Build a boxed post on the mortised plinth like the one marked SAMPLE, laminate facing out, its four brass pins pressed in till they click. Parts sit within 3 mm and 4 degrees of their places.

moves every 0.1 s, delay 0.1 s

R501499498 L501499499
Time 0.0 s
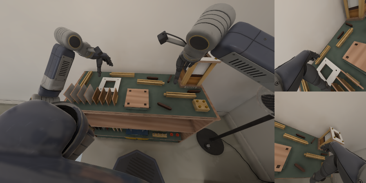C550 R547568334500600500540500592096t515488623i521606624m504606625r487607622l472604602e603536270 L451585364500600500460500408096t515512623i521394624m504394625r487393622l472396602e399585299

hold
L500499498i501500500r500511501l500502501
R500500499 Li502500500m501500500r500542494l502524507
Lm502500500r502564467l506554496
Li502500500r503553448l507562468
Lr502525452l504540454
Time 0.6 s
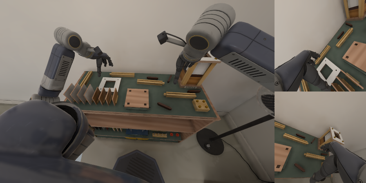C550 R547568334500600500540500592096t515488623i521606624m504606625r487607622l472604602e603536270 L450585364500600500460500408096t515512623i523394624m505394625r488448605l476435606e399585299

Ll502513464
hold
Lr500500498
Lr500500499l501500498
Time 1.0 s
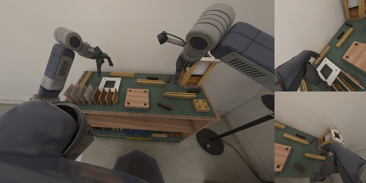C550 R547568334500600500540500592096t515488623i521606624m504606625r487607622l472604602e603536270 L450585364500600500460500408096t515512623i524395624m506394625r490460567l478461564e399585299

Ri501500500r500489501l500498501
Ri502500500m501500500r500458494l502476507 Ll500500498
Rm502500500r502436467l506446496 Ll500500498
Rm502500500r503447447l507438468
Ri501500500r502475452l504460454 Ll500500498
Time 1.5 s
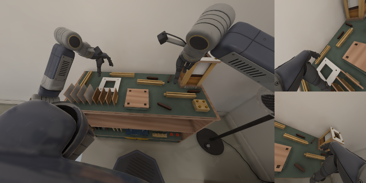C550 R547568334500600500540500592096t515488623i523605624m505606625r488565615l474579609e603536270 L450585364500600500460500408096t515512623i524395624m506394625r490460566l479461561e399585299

hold
Rl501500485
Rr500500498l501500497
R501497498l501500498 L501497499
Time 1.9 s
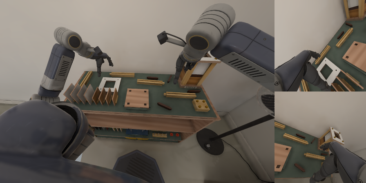C550 R547568334500600500540500592096t515488623i524605624m506606625r490540567l478539564e603536270 L450585364500600500460500408096t515512623i524395624m506394625r490460566l478461560e399585299

R501493498r500500499e500494500 L501493499e501494501
R501487499l500500498e500487500 L500487498e500487500
R500481498l500500498e500483501 L500481498e500482500
R500477498e499480501 L500476498e501478502
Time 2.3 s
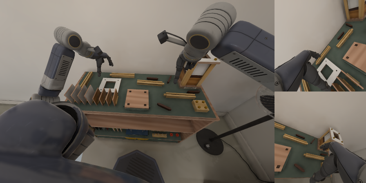C550 R547568334500600500540500592096t515488623i524605624m506606625r490540566l479539562e603535270 L450585364500600500460500408096t515512623i524395624m506394625r490460566l478461560e399585299

R500474498e499478500 L501473499e501475503
R501477499e499479500 L501476499e500477502
R501480499e500481500 L501479499e501480501
R501480498e500481500 L500480499e501481501
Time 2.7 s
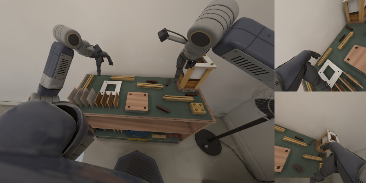C550 R547566334500600500540500592096t515488623i524605624m506606625r490540566l478539560e602534270 L450583364500600500460500408096t515512623i524395624m506394625r490460566l478461560e399583299

R500481498e500482500 L500481498e501482500
R500481498e500482501 L500480498e500481500
R501480498e500481501 L501479498e500480501
R501480498e500481500 L501480499e501480501
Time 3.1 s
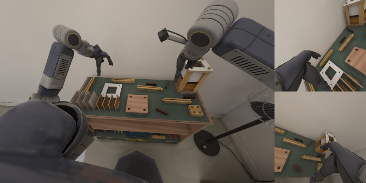C550 R547567334500600500540500592096t515488623i524605624m506606625r490540566l478539560e602535270 L450584364500600500460500408096t515512623i524395624m506394625r490460566l478461560e399584299

R501479499e500480500 L501479499e501480501
R500479499e500480501 L501479499e501480501
R500479498e500480501 L500478498e500479500
R501479498e500480500 L500478498e500479500
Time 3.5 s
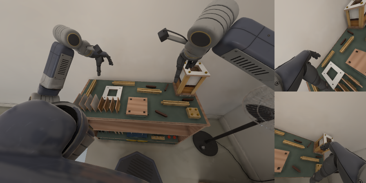C550 R547567334500600500540500592096t515488623i524605624m506606625r490540566l478539560e602534270 L451584364500600500460500408096t515512623i524395624m506394625r490460566l478461560e399583299

R501481498e501481500 L500481498e500481500
R501487498e501484500 L501487498e501486498
R501494499 L501493499e501493499
hold
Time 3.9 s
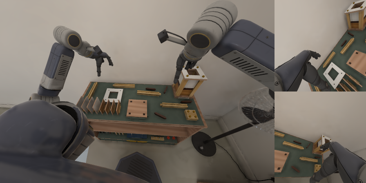C550 R547568333500600500540500592096t515488623i524605624m506606625r490540566l478539560e603536270 L450585364500600500460500408096t515512623i524395624m506394625r490460566l478461560e399585299

hold
R500498498
hold
hold
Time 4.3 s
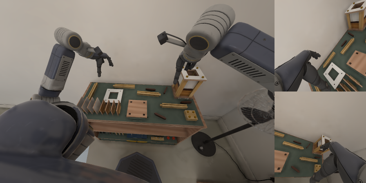C550 R547568334500600499540500592096t515488623i524605624m506606625r490540566l478539560e603536270 L450585364500600500460500408096t515512623i524395624m506394625r490460566l478461560e399585298

B502505503
B507516508
B513530515
B518541521
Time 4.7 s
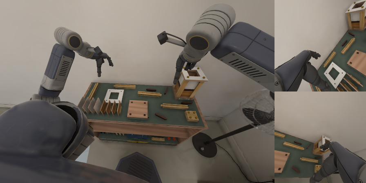C550 R547568334500600500540500592096t515488623i524605624m506606625r490540566l478539560e601536272 L450584364500600500460500408096t515512623i524395624m506394625r490460566l478461560e398585300

B520547524
B520546523
B517539520
B512528515
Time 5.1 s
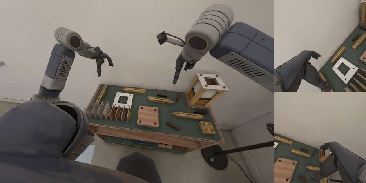C550 R547569334500600499540501592096t515488623i524605624m506606625r490540566l478539560e603536269 L451586364501600499460499408096t515512623i524395624m506394625r490460566l478461560e400585297

B506514508
hold
L505497495
hold
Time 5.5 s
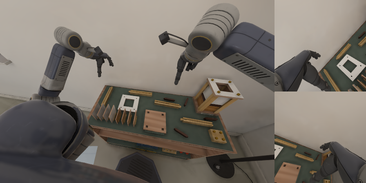C550 R548568332501600500540500592096t515488623i524605624m506606625r490540566l478539560e605536268 L452585363501600500460500408096t515512623i524395624m506394625r490460566l478461560e401585298

hold
hold
hold
hold
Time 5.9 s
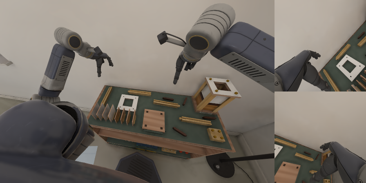C550 R547568334500600500540500592096t515488623i524605624m506606625r490540566l478539560e602536270 L450585364500600500460500408096t515512623i524395624m506394625r490460566l478461560e399585299

hold
hold
R502500498t500501500i500499500m500499500 L501499497
R504503498t500509501i500488501m500491500 L499500495500503500500
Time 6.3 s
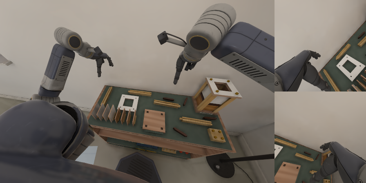C550 R547568333500600500540500592096t515488623i524605624m506606625r490540566l478539560e603536270 L450585364500600500460500408096t515512623i524395624m506394625r490460566l478461560e399585299

R510508497500499501500t500512501i500485501m500488500 L497500491500507500500
R521516495501498503500t500515501i500486500m500488500 L497499482500512500500
R531523493502498504500t500512500i500489500m500488500 L499499474500518500500
R539529490502497504500t500512500i500488500m500488500e532528468 L501501469500524500500
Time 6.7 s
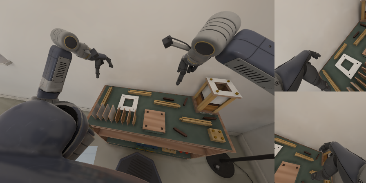C550 R552572333498600500539501592078t515500624i524591625m506595625r490540566l478539560e608540266 L450586360500600500450500413096t515512623i524395624m506394625r490460566l478461560e399587296

R543532490502496505500t500507500i500494500m500488500e531531462 L503502467500527500500e493504484
R543534491501497505500t500506500i500495500m500494500e527534460 L506503469500528500500e491498485
R541536491501497505500t500505500i500497500m500495500e521536459 L509504472500528500500e495499492
R540537491502497504500m500497500e517536459 L514506474500528500500e496496496
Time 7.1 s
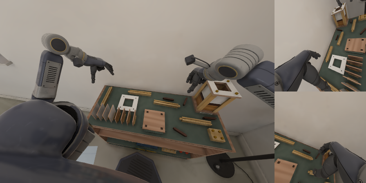C550 R572589330490599502533501594055t515511624i524581625m506582625r490540566l478539560e624558246 L451587345500600500417500444096t515512623i524395624m506394625r490460566l478461560e395590289

R540537492502497504500t500501500i500499500m500499500e511535459 L518506477499527500500e499496502
R539538492502497504500t501510499i500494499m500494499r500500499l501500498e506534462 L519505481499524500500e502496507
R539540492502497504500t500501500i500499500m500499500r501500500l501500499e502533465 L519505485500521500500e499492506
R537540492501497504500t500510499i500495500m500495499r500500499l500500499e498531468 L515504490500515500500e498492506
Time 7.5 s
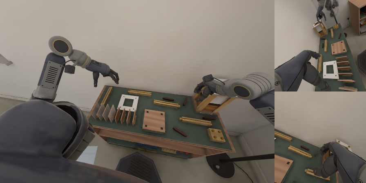C550 R587604327484599504529501596048t515515624i524578625m506579625r490540566l478539560e627570233 L458590337500600500403500476096t515512623i524395624m506394625r490460566l478461560e395588290

R535541492501497504500t499497500i500503500m500502500r500500501l500500501e496528472 L509503494500508500500
R534542492501497504500i500502500 L503501497500503500500
R534542493502498504500 L500500498
R533543493502498503500
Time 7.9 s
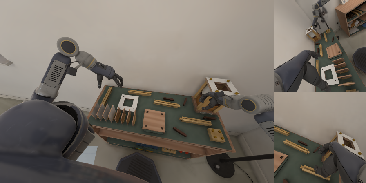C550 R603622324477597504525501597044t515518624i524577625m506578625r490540566l479539560e625583220 L463591334500600500400500491096t515512623i524395624m506394625r490460566l478461560e395586291

R532544493501497503500e491521492
R532544493501497503500e491519497
R532544493501498503500e490520501
R531544493501498503500e489520506
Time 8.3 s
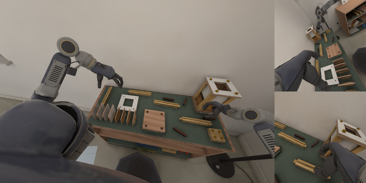C550 R617642322471596505521501598047t515516624i524578625m506578625r490540566l479539560e621593216 L463591334500600500400500491096t515512623i524395624m506394625r490460566l478461560e395586291

R528542494502497503500e489518511
R520538495
R513533496500499500500
R506524498500499500500
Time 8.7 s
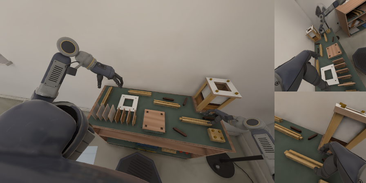C550 R629661320466594506518500598047t515516624i524578625m506578625r490540566l479539560e616601219 L462591334500600500400500491096t515512623i524395624m506394625r490460566l478461560e395586291

R501515499
R501507499
hold
hold
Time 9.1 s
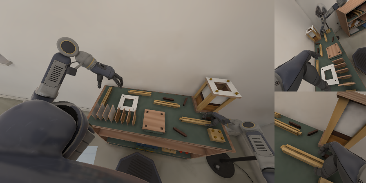C550 R631669320466594506517500599047t515516624i524578625m506578625r490540566l479539560e614604222 L462591334500600500400500491096t515512623i524395624m506394625r490460566l478461560e395586291

R499499499
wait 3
R499498499 L499499498
hold
hold
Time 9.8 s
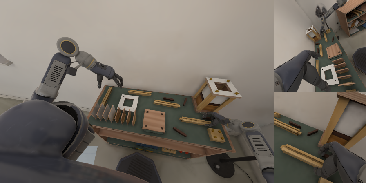C550 R631669320466594506517500599047t515516624i524578625m506578625r490540566l479539560e614604222 L462591334500600500400500491096t515512623i524395624m506394625r490460566l478461560e395586291

hold
R497505501t500505500i500495500m500496500
R495511502
R496516501m500496500
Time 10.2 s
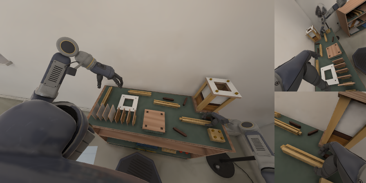C550 R630670320466594506517500599043t515518624i524576625m506577625r490540566l479539560e614605223 L462591334500600500400500491096t515512623i524395624m506394625r490460566l478461560e395586291

R499517500t500504500i500496500m500496500
R499515499i500496500m500496500
R500511499t500503500i500496500m500496500
R500505499t500503500i500496500m500496500
